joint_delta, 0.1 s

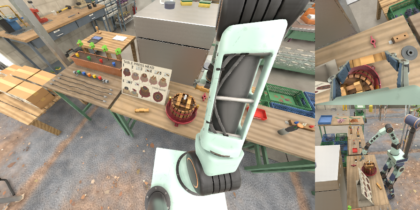R joints -16 27 -30 119 37 16 -25, 549 -111 992, 39 -13 -91, -32 -95 0, 113. Torso joints 415. Base. Camera -9 145 1540, 56 8 -82, 14 -99 0

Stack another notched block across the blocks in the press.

R377454437554449500569491 B500500500
